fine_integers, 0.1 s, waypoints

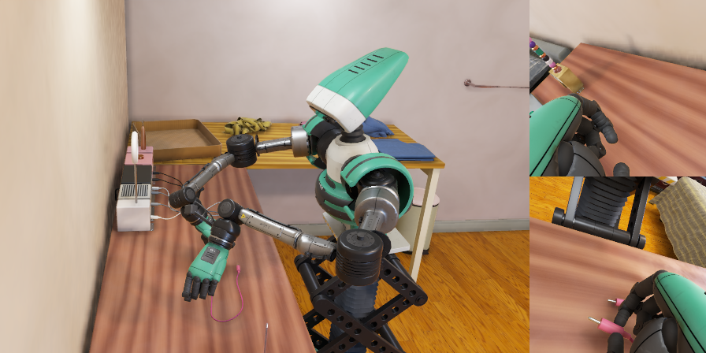R 432 -23 49, -6 -17 -98, -92 39 -1, 1, tips 18 34 107, 19 56 108, 7 45 64, -10 43 56, -22 42 51. L 531 315 134, 15 -9 -98, -50 -86 0, 12, tips 17 -28 107, 18 -66 108, 6 -43 74, -10 -41 66, -22 -39 59. Base. Camera 607 1370 893, -20 -90 -38, -98 18 7
43228,-2270,4858,16593,-24926,1568,97,1778,3419,10657,1898,5565,10845,668,4466,6367,-994,4282,5636,-2182,4174,5118,53087,31503,13361,29802,-8021,2613,1206,1721,-2760,10659,1761,-6592,10806,589,-4339,7396,-997,-4063,6603,-2172,-3907,5937,0,0,0

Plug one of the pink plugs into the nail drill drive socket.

43230,-6267,7096,11130,-27628,1036,72,1863,3864,10487,1984,5079,10565,671,4448,6287,-1003,4272,5706,-2182,4174,5217,53051,31507,13321,29757,-8046,2701,1217,1725,-2739,10691,1757,-6591,10799,572,-4368,7357,-1004,-4072,6595,-2098,-3878,5857,22,6,10
